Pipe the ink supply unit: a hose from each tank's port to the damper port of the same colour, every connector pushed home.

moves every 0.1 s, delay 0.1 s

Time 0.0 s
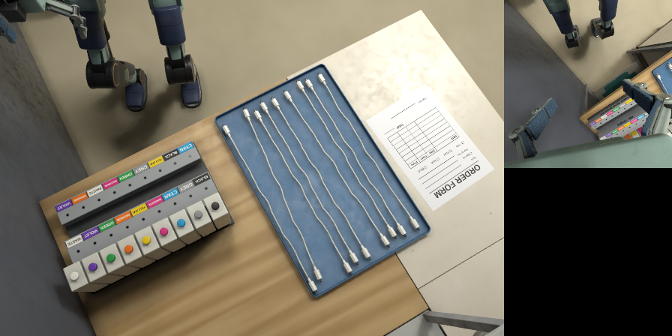C575 R393715382500600501600500506138e403597454

hold
R500497500
R500490500e500491500
R500483500e500482499
R500481500e500478498
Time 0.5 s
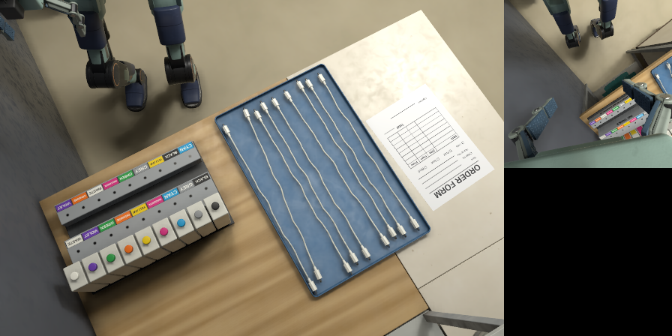C575 R393710381500600501600500506138e403593454

R500485500e500482498
R500491500e500490499
hold
hold
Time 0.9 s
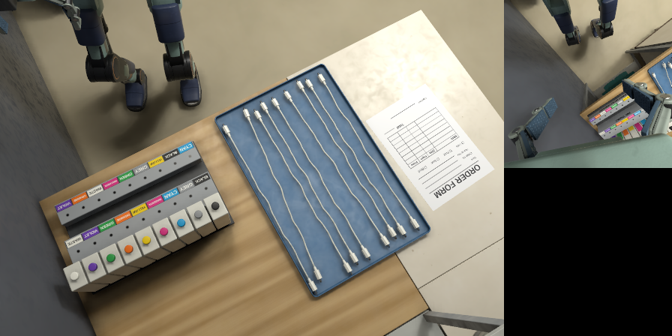C575 R393706382500600501600500506138e403588454

hold
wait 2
B502504504
B504509510
B507515517
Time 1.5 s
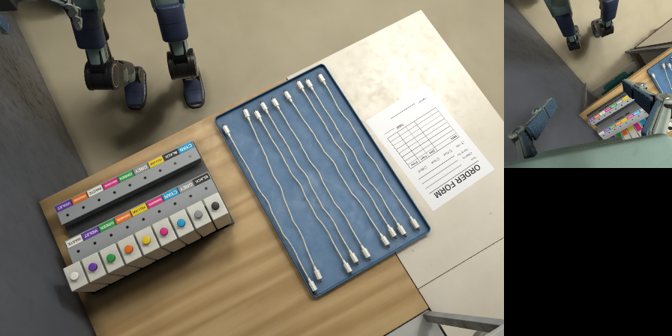C575 R396706381500600501600500507138e405588453

B509520522
B511524528
B512528532
B514531535
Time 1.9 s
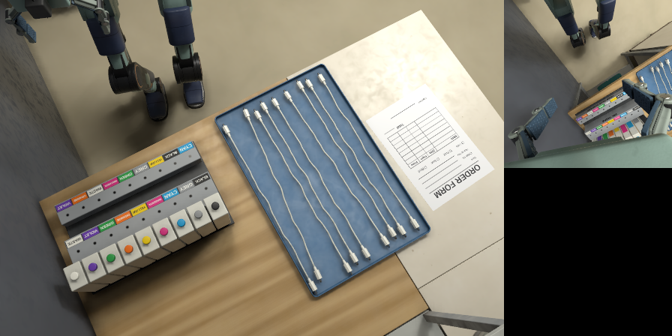C575 R413706377500600501599500515138e417588450

B515534538
B516535540
B516536541
B516537541
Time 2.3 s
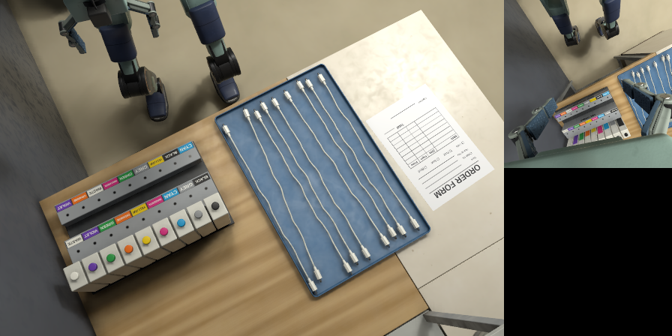C575 R440706373500600501596500527138e435588446

B515536540
B514533537
B513530535
B512526530
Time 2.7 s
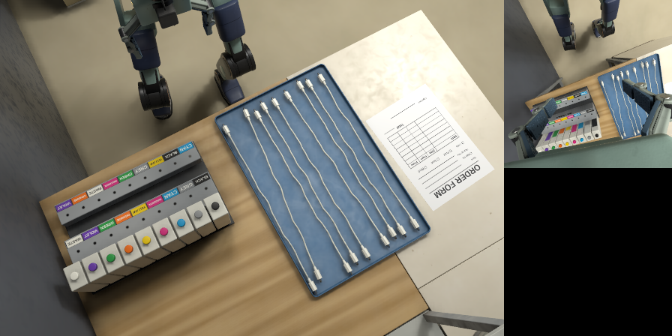C575 R467706373500600501592500538138e452588445

B510523526
B508518520
B506512514
B504507508
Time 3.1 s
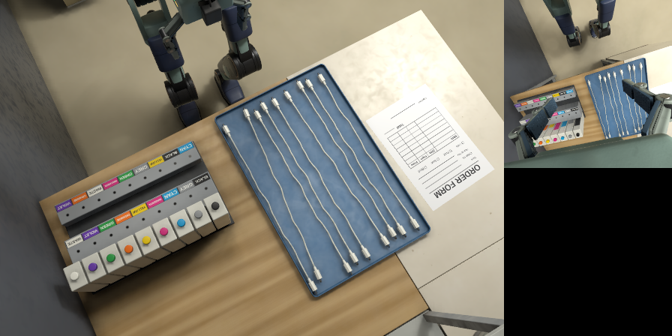C575 R480706374499600501590500544138e461588445

hold
hold
hold
hold
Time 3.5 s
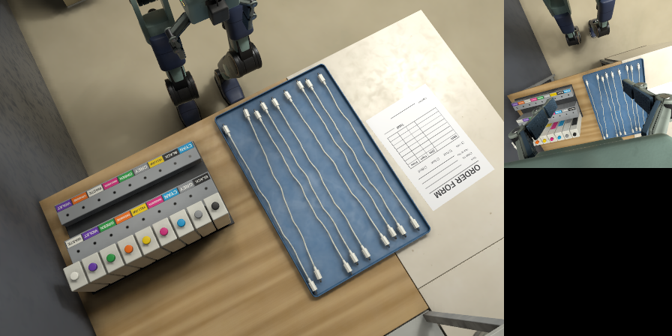C575 R482706374500600501590500544138e463588445

hold
hold
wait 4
R502501495499497499460
R504503490497493499460
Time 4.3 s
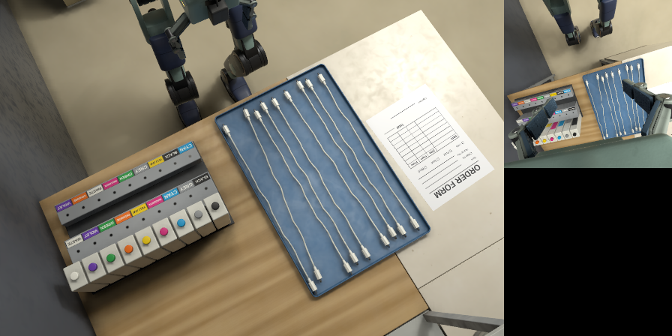C575 R482706374500600501589500545138e463588445

R507505483495489498460
R510506479493485497460
R510506476492484497460
R510506476492484497460
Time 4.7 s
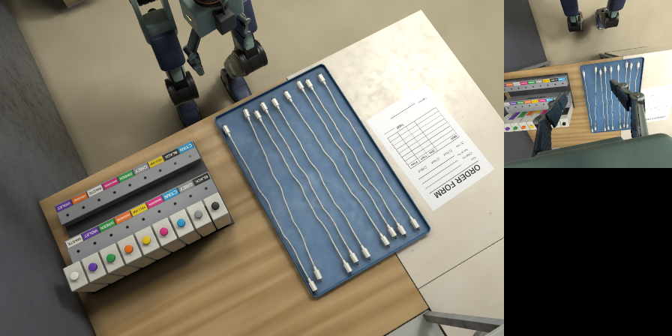C575 R486709365505600492578502563083e464588440

R511507475492483496460
R510507476493483496467
R510506476493483497500
R511506476492483497500
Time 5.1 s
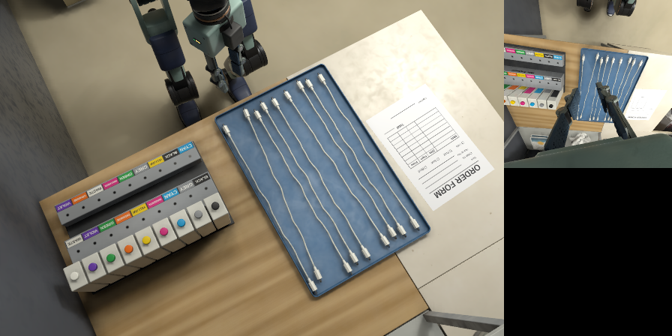C575 R490711355512598485562505578036e466589435

R511507476492484496500
R510507475492484496500
R510507475492483498500
R511508476491483499500
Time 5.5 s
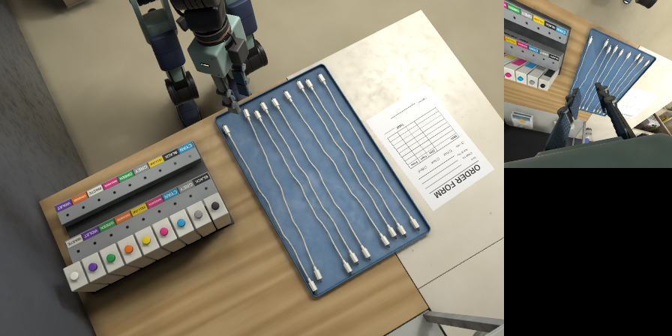C575 R495715343523595477538513592036e466592425

R512508477492483499500
R511508477492483500500
R511509476491484501500
R512510476491484502500
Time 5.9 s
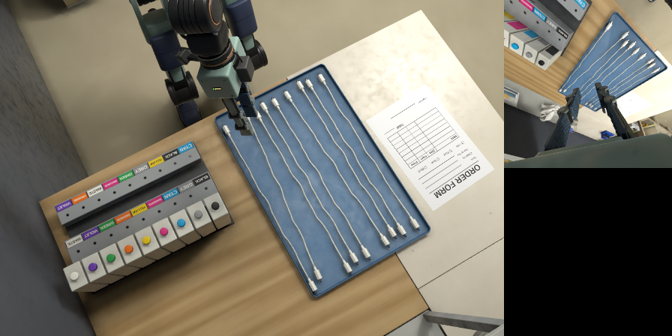C575 R500719333529592472514525596036e464595415

R512510476491484503500
R512511477491485503500
R512511478490485504500
R512511477490485505500
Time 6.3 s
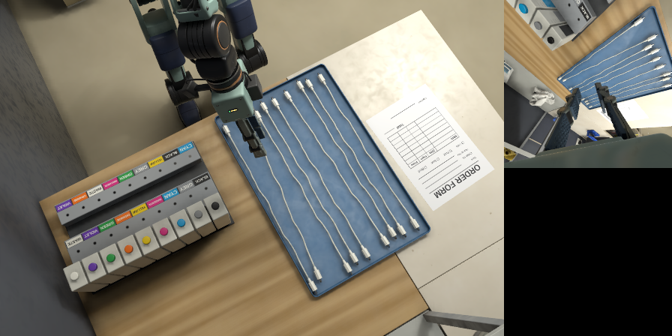C575 R505724322531589467489538592036e463600405

R512511478490486506500
R512512479490486507500
R512513479489486508500
R511512479489487508500
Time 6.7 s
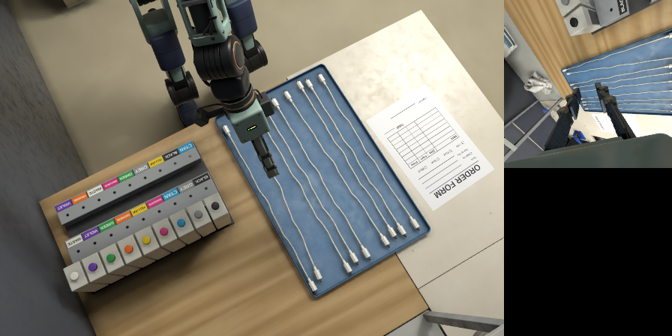C575 R510728314530588462468547582036e464605399

R511512480489488508500
R511512481489489508500
R511513481489489509500
R512513481489489510500
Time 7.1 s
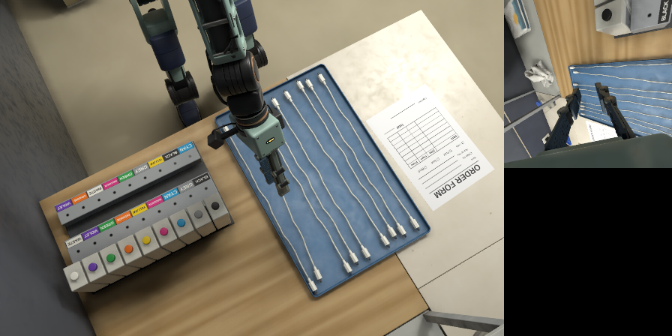C575 R515735304527584452445554564036e472611391

R511513482489489510500
R511513482488489510500
R511514482488490510500
R511513481488490510500
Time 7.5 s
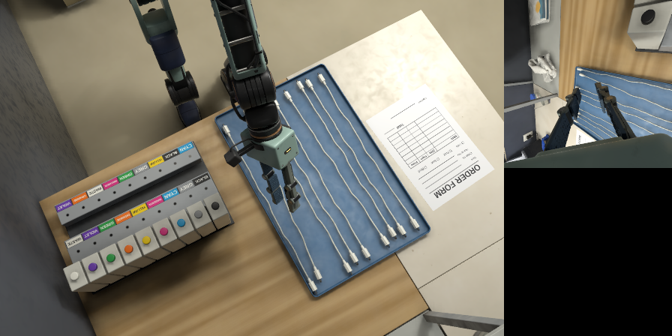C575 R519740297523580444429553546036e480616389

R511513482489489509500
R511513482489489510500
R510513482489490510500e523520494
R512513482488490510500
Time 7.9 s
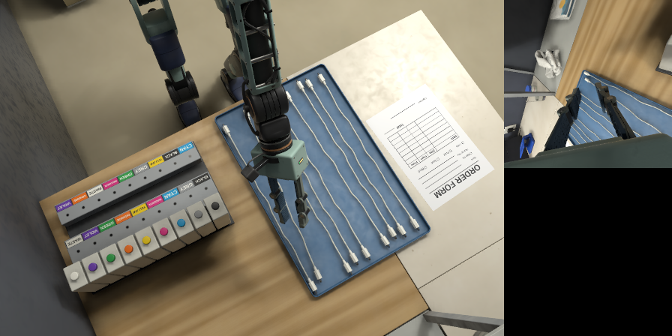C575 R525747287522572434414546522036e493626385

R510513481488489510500
R512513483489489509500
R511513482489489509500
R511513482488490510500
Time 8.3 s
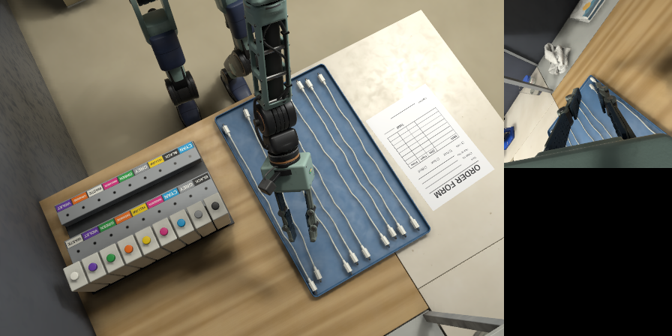C575 R529752279524564427406535500036e501637382

R512513482488490510500
R512513483489489510500
R510513482489489510500e510530494
R510515482488489509500e514535497
